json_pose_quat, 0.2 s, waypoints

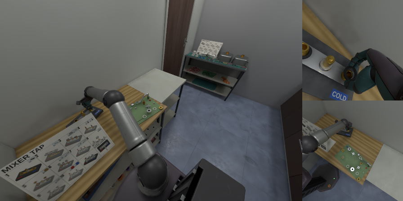R 816 -47 84, 2 0 -100, 96 27 1, 38, tips 16 18 124, 24 71 125, 6 71 125, -10 42 56, -22 41 51. Base. Camera -3 89 756, 46 -56 -68, -77 -64 0
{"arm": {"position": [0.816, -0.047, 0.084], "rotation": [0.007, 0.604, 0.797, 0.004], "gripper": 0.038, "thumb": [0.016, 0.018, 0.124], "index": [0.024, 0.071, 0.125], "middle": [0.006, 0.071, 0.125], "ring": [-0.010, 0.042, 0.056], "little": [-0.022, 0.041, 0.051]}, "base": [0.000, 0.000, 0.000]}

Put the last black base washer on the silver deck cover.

{"arm": {"position": [0.817, -0.047, 0.079], "gripper": 0.023, "thumb": [0.016, 0.030, 0.122], "index": [0.023, 0.066, 0.124], "middle": [0.006, 0.065, 0.123], "ring": [-0.011, 0.043, 0.056], "little": [-0.021, 0.041, 0.051]}}
